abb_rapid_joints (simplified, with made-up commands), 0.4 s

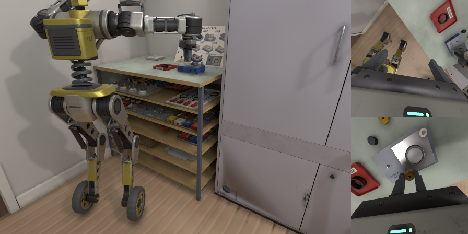R joints 59 85 -58 101 -92 92 -123, 375 -458 933, 0 0 -100, -66 -76 0, 24. L joints 125 -13 -83 68 -58 101 -83, 320 -142 1166, 0 0 -100, 20 -98 0, 110. Torso joints 393. Base. Camera -974 -631 1156, 90 17 -41, 18 -98 -3
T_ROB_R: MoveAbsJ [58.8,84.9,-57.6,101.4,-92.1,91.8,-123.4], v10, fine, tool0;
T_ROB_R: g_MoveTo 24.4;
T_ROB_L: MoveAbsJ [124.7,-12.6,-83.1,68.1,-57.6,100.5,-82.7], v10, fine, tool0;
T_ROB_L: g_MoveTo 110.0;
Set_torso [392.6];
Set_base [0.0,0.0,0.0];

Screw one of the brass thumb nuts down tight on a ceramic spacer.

T_ROB_R: MoveAbsJ [57.3,85.0,-56.1,101.6,-92.2,91.7,-68.1], v20, fine, tool0;
T_ROB_R: g_MoveTo 0.0;
Set_base [0.1,0.1,0.0];
